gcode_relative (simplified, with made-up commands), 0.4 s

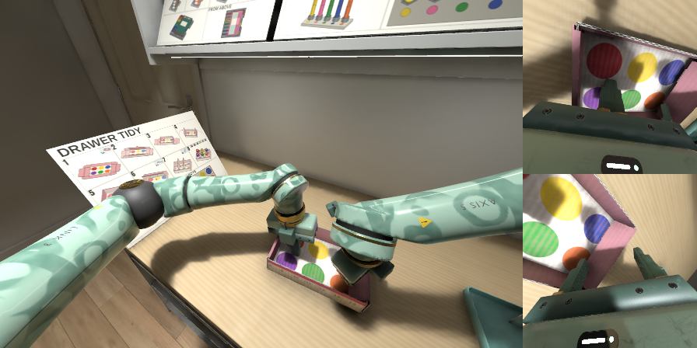R 475 -160 855, 30 -35 -89, 58 -68 46, 81. L 510 -15 814, -3 -21 -98, -24 -95 21, 0. Base. Camera 223 18 1238, 82 17 -55, 21 -98 0

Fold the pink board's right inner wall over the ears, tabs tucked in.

T1 G91 G1 X-1.9 Y7.3 Z1.0 A-1.4 B-1.0 C14.9 S81.0
T2 G91 G1 X0.0 Y0.0 Z0.0 A0.0 B0.0 C0.0 S0.6
